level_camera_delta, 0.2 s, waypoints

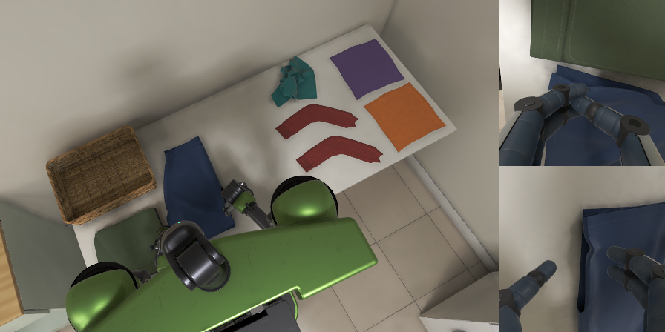R -111 1491 381, -32 94 -15, -82 -35 -45, 57, tips 0 -38 146, 12 36 147, -12 36 147. L -364 1492 243, 0 100 0, -53 0 85, 0, tips 0 -3 139, 12 -3 145, -12 -3 144. Base. Camera 1560, -3 93 36, 100 3 0

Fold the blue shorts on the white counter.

R501497500501499499499t500500500i500501500m500500500 Lt500489493i500511494m500511494 B500500500
